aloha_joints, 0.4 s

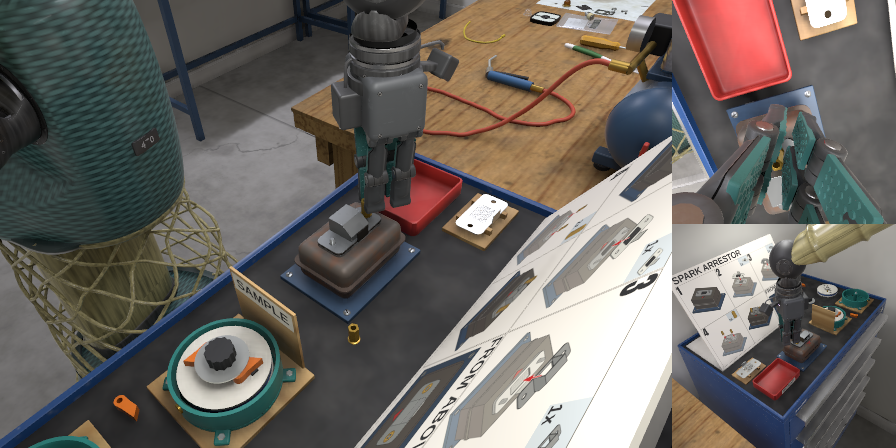R joints 158 -1 11 99 -4 -59 149, 720 -112 92, 1 0 -100, 69 -72 1, 9. Torso joints 484. Camera 894 -516 438, -38 64 -67, 88 47 -5
[2.756, -0.020, 0.195, 1.733, -0.067, -1.021, 2.604, 0.08, 0.484]

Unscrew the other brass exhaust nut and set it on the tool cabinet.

[2.725, 0.170, 0.391, 1.774, -0.351, -1.050, 1.971, 0.00, 0.483]
